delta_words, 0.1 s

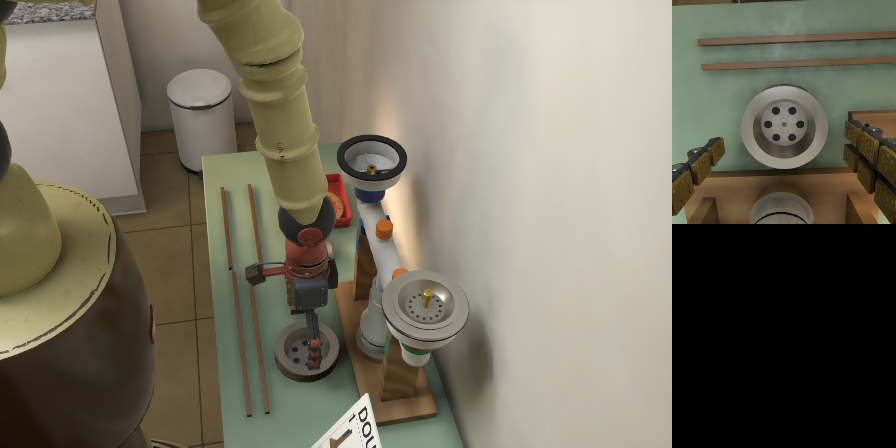R -27 943 671, -1 100 0, -19 0 98, 125. Camera 1011, 2 71 70, 100 -2 0

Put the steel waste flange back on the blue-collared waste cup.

R down 3
